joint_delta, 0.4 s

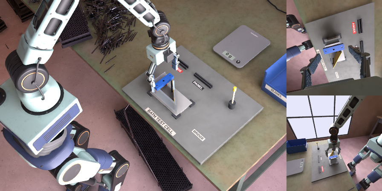R joints 18 38 -8 113 9 29 -114, 440 -193 144, 0 -1 -100, 99 -16 1, 109. Torso joints 375. Camera -216 -786 1290, 38 43 -82, 64 -76 -9

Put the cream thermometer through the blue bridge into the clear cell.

R561497494358477646464458
